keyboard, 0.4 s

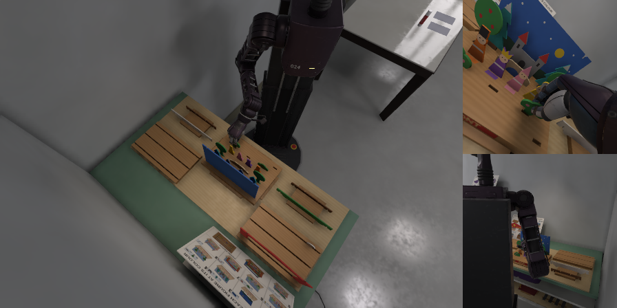R 19 1020 541, -12 98 -15, -62 -19 -76, 0, tips 12 32 104, 19 44 105, 5 44 105, -9 36 47, -18 35 43. Base. Camera 1953, 0 90 43, 100 0 0

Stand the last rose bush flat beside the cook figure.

> a1 f5 s1
